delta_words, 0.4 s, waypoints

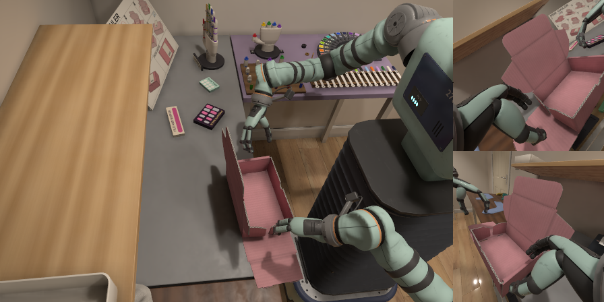R 137 726 622, 32 85 -42, -81 1 -59, 57, tips 13 6 105, 17 75 105, 4 76 105. L 196 726 348, -11 96 27, 99 12 -4, 49, tips 12 -9 105, 18 -70 105, 4 -70 105. Base. Camera 837, 4 77 63, 100 -5 0

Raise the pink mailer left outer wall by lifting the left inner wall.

R right 11 up 1 near 41 tipaway 12 ccw 11 tipleft 12 open 4t500497500i500501500m500500500 L left 5 down 35 near 69 tipaway 9 ccw 14 tipleft 1 open 1t500500500i500500500m500500500
